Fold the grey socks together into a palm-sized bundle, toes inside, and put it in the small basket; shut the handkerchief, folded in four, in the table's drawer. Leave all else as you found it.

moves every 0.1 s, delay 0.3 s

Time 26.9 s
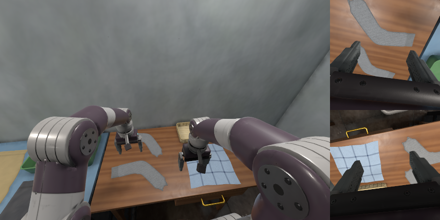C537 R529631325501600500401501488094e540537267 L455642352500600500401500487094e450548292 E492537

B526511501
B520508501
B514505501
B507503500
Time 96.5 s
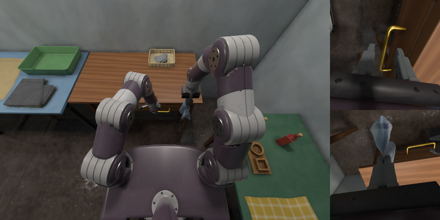C560 R534664357500600500400500501003e538550315 L481720375507597524501476597040e471597336 E500560

L502519505
L501511502
L500503500
hold
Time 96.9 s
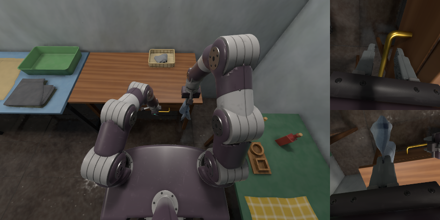C560 R534664357500600500400500501003e538550315 L482731378507597524501476597040e471610335 E500560

hold
hold
hold
L499499500
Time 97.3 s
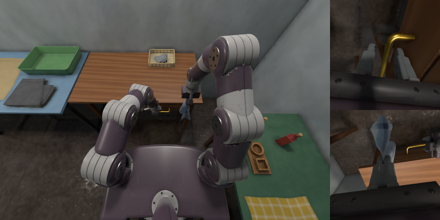C560 R534664357500600500400500501003e538550316 L482733378507597525501475597040e471614335 E500560

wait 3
L500499499500500500460
L500499497
L500499494e499501495
Re500500501 L500499487e500500492
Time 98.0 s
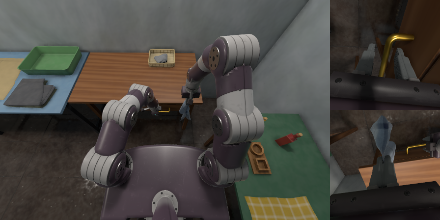C560 R534664357500600500400500501003e538550316 L482733378507597525501475597040e471614335 E500560

Re500501500 L500500472e503493494
Re500501499 L500500459e506488496
L499500451498500501500
L499500448495500501500
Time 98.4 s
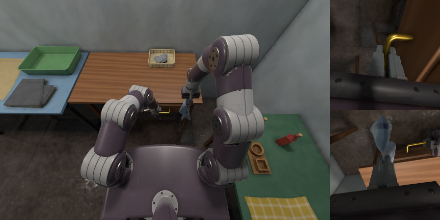C560 R534664357500600500400500501003e538550315 L482733375507596526501474597012e470614333 E500560

L499501445494501501500
L499501445493501501500
L499502444493501501500
L499502444493501502500
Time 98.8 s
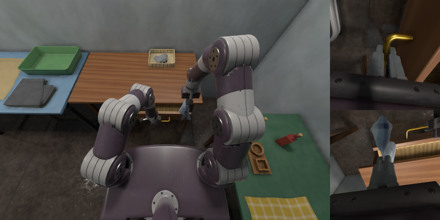C560 R534664357500600500400500501003e538550315 L482733357507597524501476597012e474608330 E500560

L499502443493501502500
L499502444493501502500
L499502449493501503500
L499502457494501502500
